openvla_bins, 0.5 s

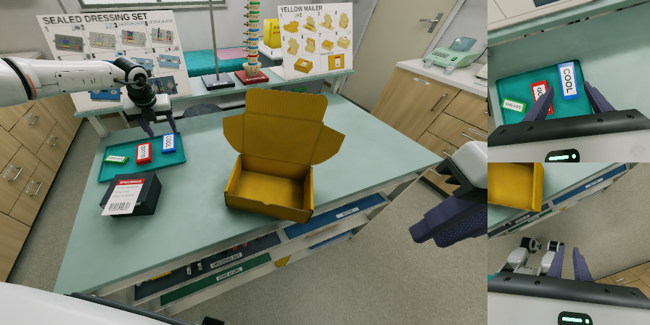R 298 115 285, 0 70 72, 98 15 -15, 22. L -308 -115 688, -8 43 90, 97 -17 17, 76. Base. Camera 496, 0 -70 -72

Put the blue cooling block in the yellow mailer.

128 128 128 128 128 128 43 126 128 135 128 128 128 151 128 128 128
